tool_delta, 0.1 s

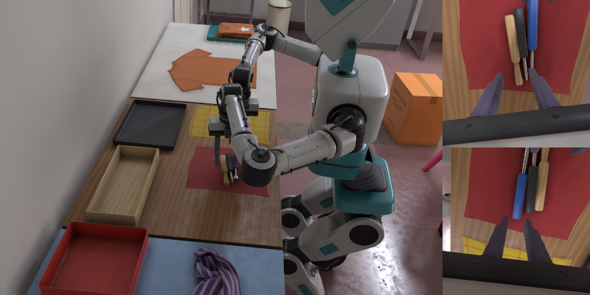R 102 893 1315, 0 100 0, -100 0 1, 31. L 62 888 1179, 0 100 0, 100 0 10, 51. Base. Camera 964, 3 58 82, 100 -5 0

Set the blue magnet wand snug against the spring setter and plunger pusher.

R500500512500500500497 L500500500 B500500500
